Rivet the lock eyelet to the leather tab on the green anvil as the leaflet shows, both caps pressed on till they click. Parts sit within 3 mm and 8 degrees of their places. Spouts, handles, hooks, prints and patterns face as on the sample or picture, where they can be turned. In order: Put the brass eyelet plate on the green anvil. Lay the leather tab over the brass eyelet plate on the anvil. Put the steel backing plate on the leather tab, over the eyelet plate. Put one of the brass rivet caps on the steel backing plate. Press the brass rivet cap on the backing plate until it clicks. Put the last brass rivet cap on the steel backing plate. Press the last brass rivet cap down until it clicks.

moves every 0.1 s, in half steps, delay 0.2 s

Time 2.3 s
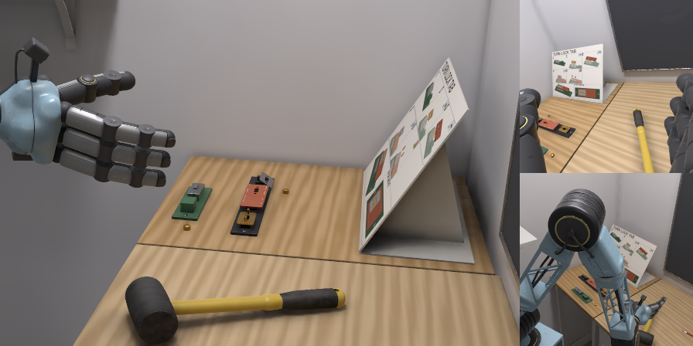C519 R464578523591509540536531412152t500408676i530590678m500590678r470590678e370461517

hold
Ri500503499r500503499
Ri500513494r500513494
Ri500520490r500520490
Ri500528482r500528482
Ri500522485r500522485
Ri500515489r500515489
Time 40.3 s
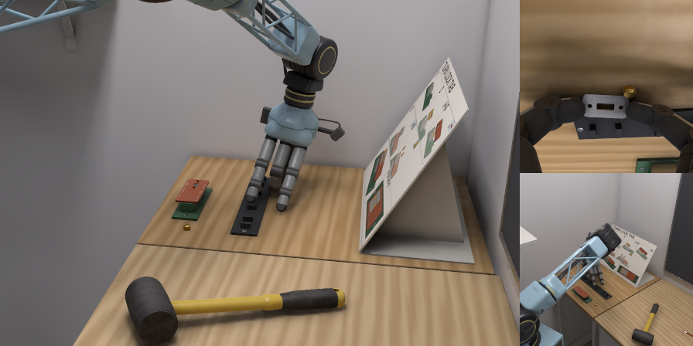C519 R516650663483598503478499402043t500465658i530621660m500531659r470619662e464529579

Ri500492506r500492505
Ri500492506r500492505
hold
Ri500492506r500493504
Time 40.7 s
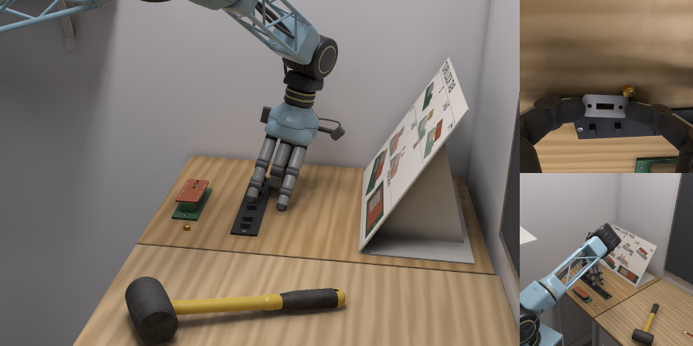C519 R516650663482598502478498402042t500465658i530618663m500530660r470612666e464529580

hold
R498502501
R498494501
R498482501
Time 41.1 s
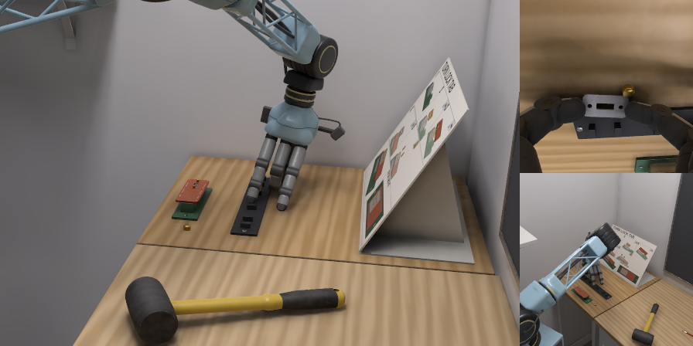C519 R516650663482598501478497402042t500465658i530616664m500530660r470609668e464529580

R487464494503500498500
R471450485502498496500i500496502r500499501
R445452474500496493500
R424466464499494491500i500497502
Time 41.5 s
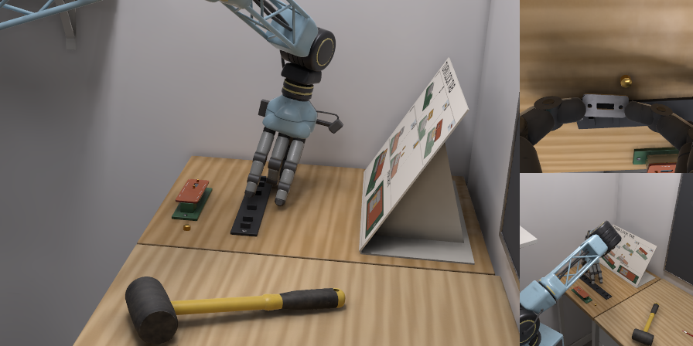C519 R513643662484599502479499402042t500465658i530610669m500530660r470606670e461523577

R412480457498492489500i500497502
R410488454497492488500
R408496455497492488500
R409500456495492489500e451426491
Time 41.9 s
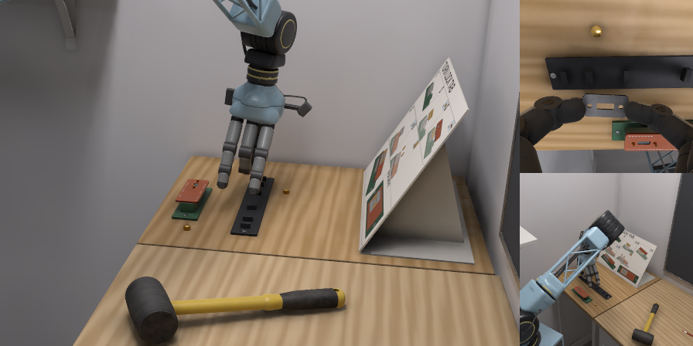C519 R497638653493600500484499401042t500465658i530606671m500530660r470606671e453505568

R421504459497494492500
R434508469497496495500
R454512477
R472512487
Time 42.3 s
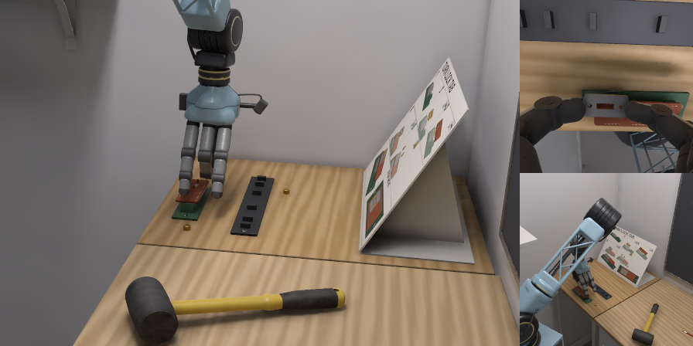C519 R479639644500600498488498401042t500465658i530606671m500530660r470606671e444493567

hold
R498502497
R500500500
hold
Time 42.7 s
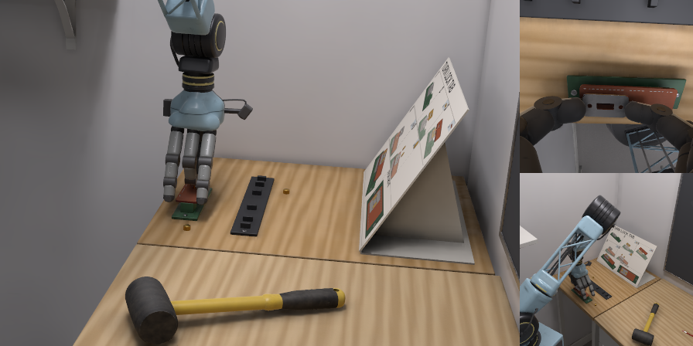C519 R476641643500600497488497401042t500465658i530606671m500530660r470606671e443491567

hold
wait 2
R497502499502500499500
R497506499
R499508498
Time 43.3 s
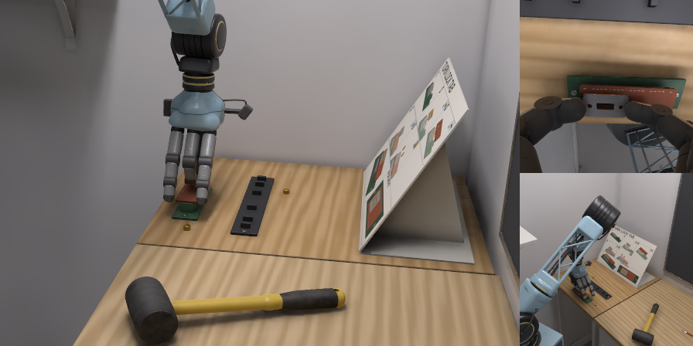C519 R476641643500600497488497401042t500465658i530606671m500530660r470606671e443492567

R500510500
R500512500
hold
R500504500
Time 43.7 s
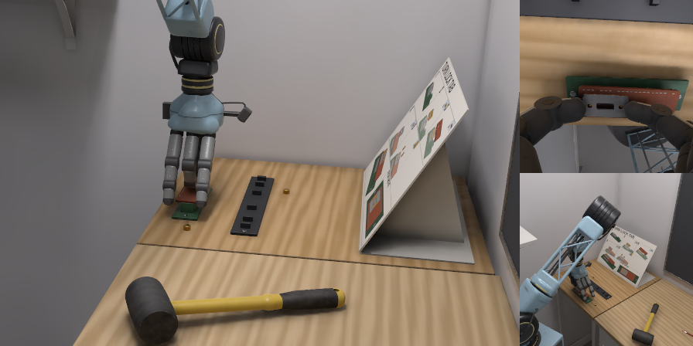C519 R476643643500600498488498401042t500465658i530606671m500530660r470606671e444493567

R500500500
hold
hold
hold
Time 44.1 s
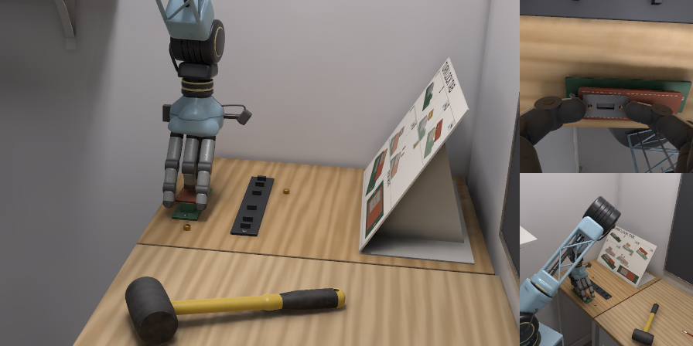C519 R476643643500600498488498401042t500466658i530606671m500531660r470606671e444493567

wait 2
Rm500497499
R499498503t500501500m500499500
Rt500499500m500501500
hold
Rt500498500m500501500
R500498500t500498500m500502500
R500490500t500496501m500503500
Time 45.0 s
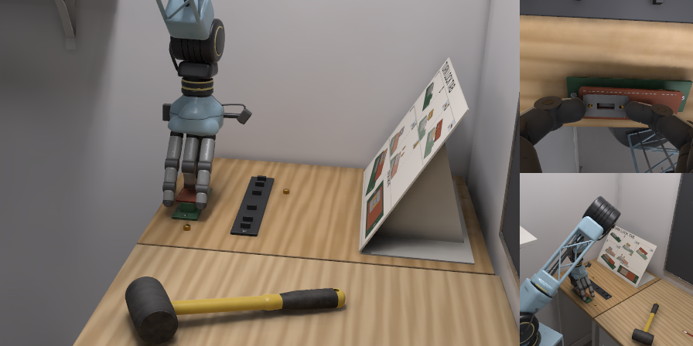C519 R476643644500600498488498401043t500465658i530606671m500531660r470606671e444493567

R503480501500498500500t500497501i500504497m500503501r500504497
R522474505t500499501i500511492r500511493
R545476511500496500500t500502500i500519486m500498500r500519487
R571486521503494501500t500506499m500494499
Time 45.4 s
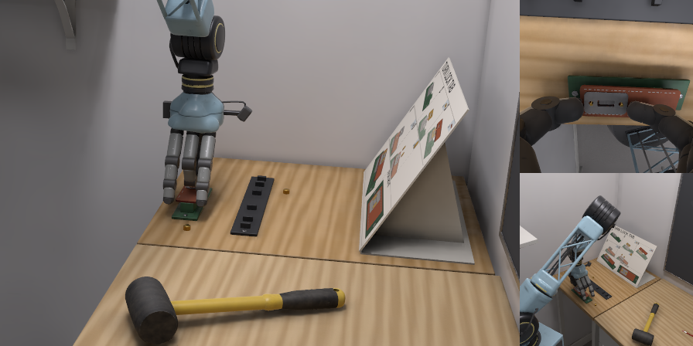C519 R477640644500600498489498401048t500462658i530607670m500534661r470607669e443492566

R587496524503492501500t500509499m500490499
R596502526502490499500t500511500m500489500
R597508528502488499500t500510500m500489500
R595512529502488499500t500510500m500495500
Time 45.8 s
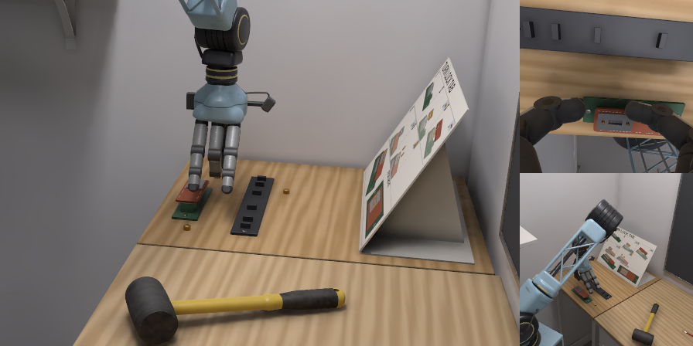C519 R495638649500600499494499400033t500469658i530625657m500526660r470624657e449500566

R593516525502488499500t500498499m500499499
R582518523501492497500t500499499i500497502m500497498r500496503
R568520520501494497500t500498500i500500499m500498500r500501500
R545520514t500503500i500501499
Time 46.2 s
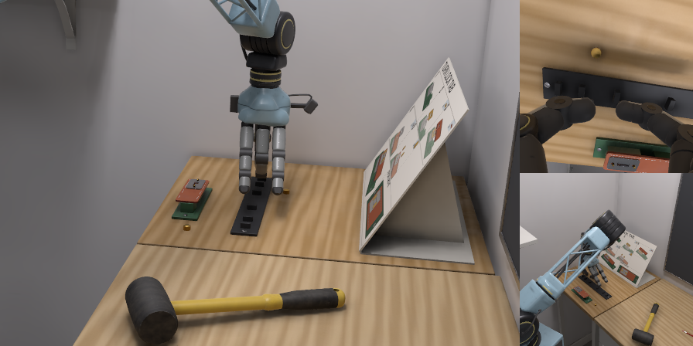C519 R512640654499600500502500400023t500475658i530625657m500521660r470624657e457514570

R526518507t500505500
R509510503t500503499i500499501m500498499r500499501
Rt500501500i500500501m500499500r500501500
hold
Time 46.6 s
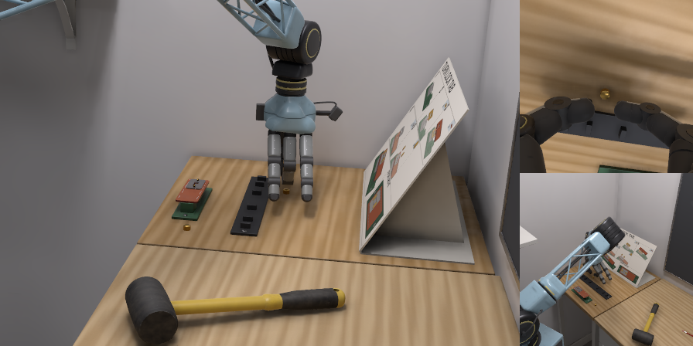C519 R520645656500600500504500400018t500477658i530625657m500519660r470624657e460520573

Rt500501499i500498502m500497499r500498502
R499502498t500501500i500501500m500501500r500500499
R500510500t500502500r500500499
R502518499m500502501r500502499
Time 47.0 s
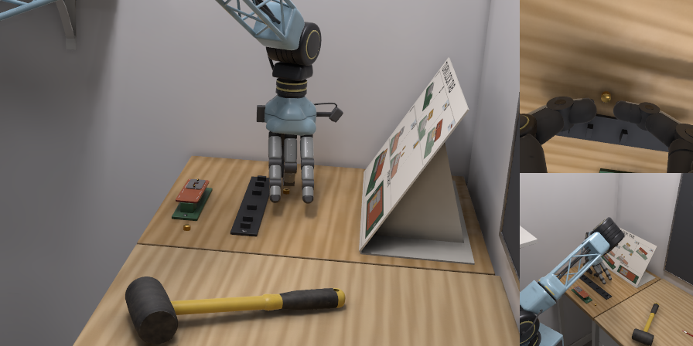C519 R520645656500600500504500400016t500478657i530624658m500517659r470623658e460520573

R500522500
R500520500
R500512500
hold
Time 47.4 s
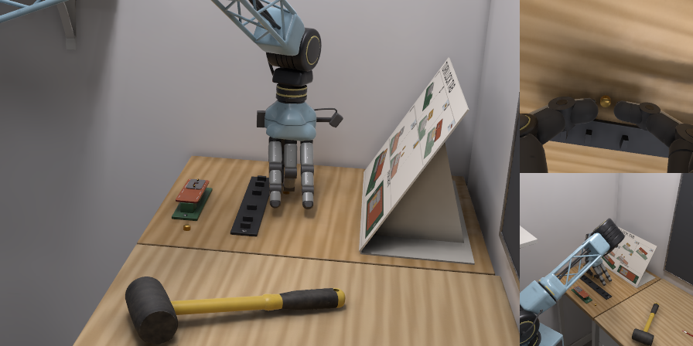C519 R520649656500600500504500400016t500479658i530624658m500519660r470625657e461522573

hold
Rt500503500m500496500
Rt500505500m500495500
Rm500495500
Rt500504500m500495500
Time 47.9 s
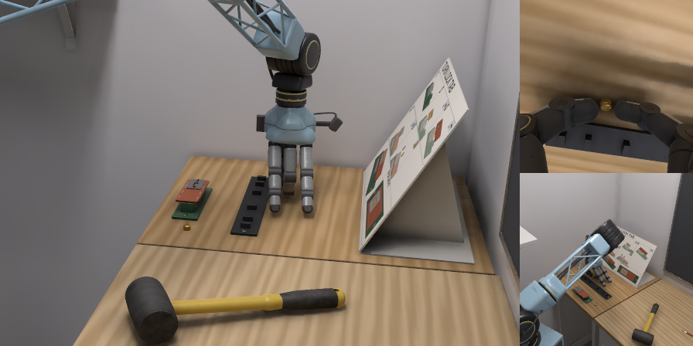C519 R520649656500600500504500400014t500480658i530624658m500517660r470625657e461522573

Rt500503500m500495500
Rt500503500m500495500
Rt500500499i500501499m500498499
Rt500501498i500498502m500495496r500495505
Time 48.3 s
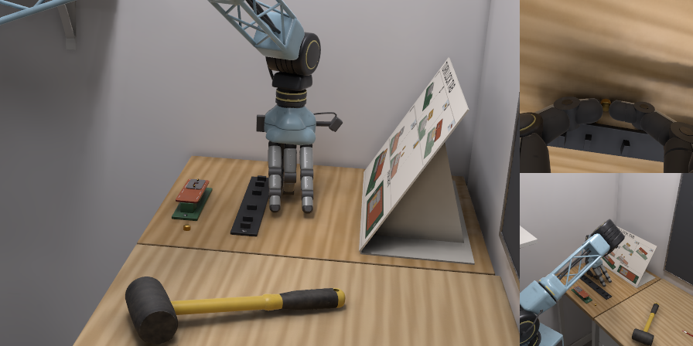C519 R520649656500600500504500400006t500484658i530624658m500513661r470625657e461522573

Rt500502498i500494505r500493506
Rt500504498i500492507m500494497r500493506
Ri500492507r500492506
Ri500493505m500495498r500492506
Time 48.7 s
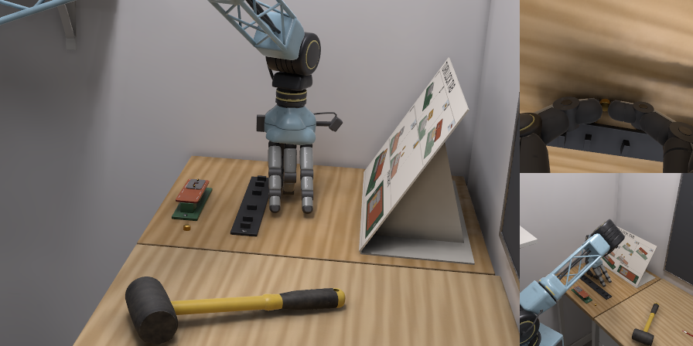C519 R520649656500600500504500400006t500483658i530619662m500512660r470619662e461522573

Rr500492506
R499494498i500497502m500494497r500492505
R500484500r500493505
R488474496502496499500
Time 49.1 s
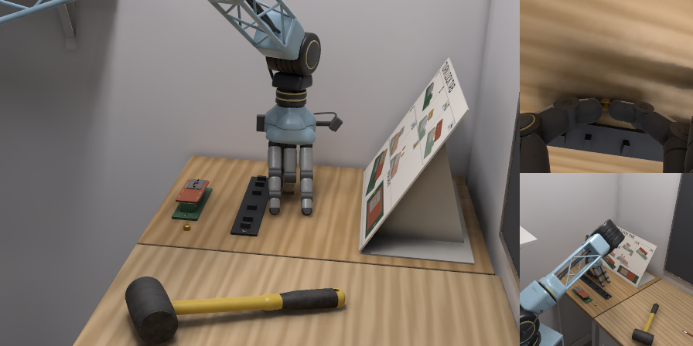C519 R520649656500600500504500400005t500484658i530610669m500512660r470611668e461522573

R468464487500490500500r500495503
R449462481500482500500r500498501e477450472
R441470479501472502500e476454468
R440480477501466502500r500499500e479464464
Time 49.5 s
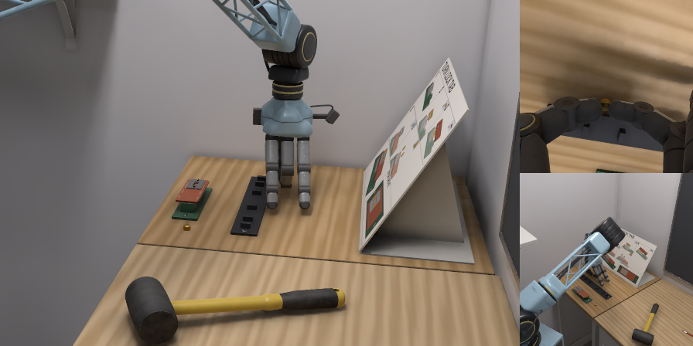C519 R516643654501600500509500400005t500484658i530608671m500512660r470605672e458515569

R443486478498466501500e481474464
R445488478498466501500e484478468
R446490480499466503500r500497501
R448492479499466503500
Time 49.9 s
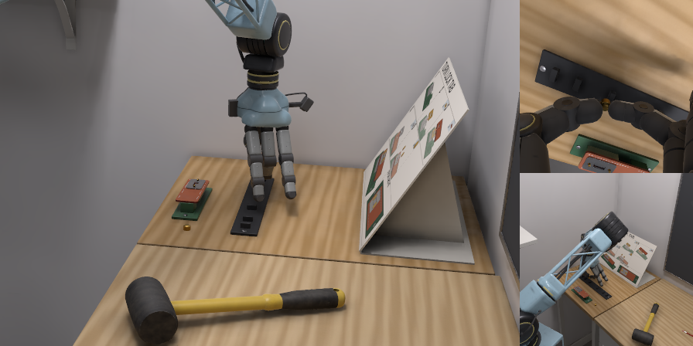C519 R504639650501600500532500405005t500484658i530608671m500512660r470603672e453508562

R447492477500466500500
R444494479500466500500
R441494479498466501500
R440498477499468503500
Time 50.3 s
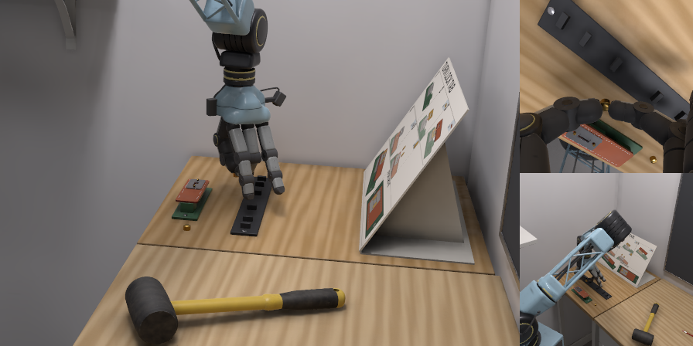C519 R491637645501600500557500418005t500484658i530608671m500512660r470600673e450503556

R439500476499472503500
R443502478501480502500
R459506484500490500500
R477506491
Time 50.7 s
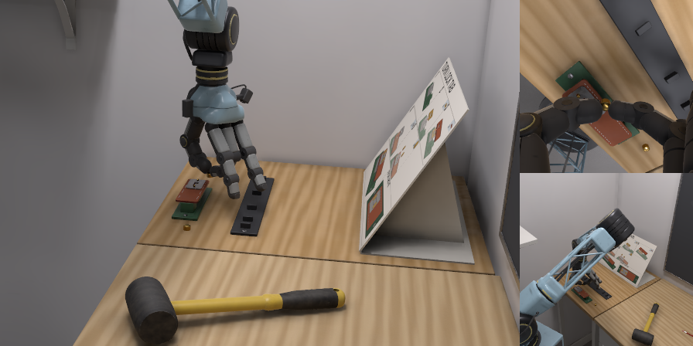C519 R479637640501600500573500431005t500484658i530608671m500512660r470600673e446500550

hold
hold
R500500500
hold
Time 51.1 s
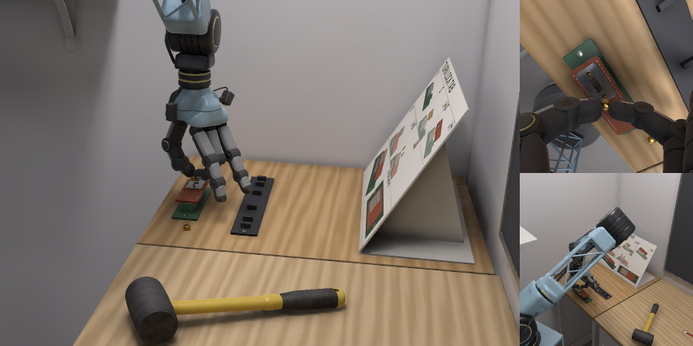C519 R476638639501600500573499432005t500484658i530608671m500512660r470600673e445499550

R500502500
R501504502
R501508502
R501510502
R500510500
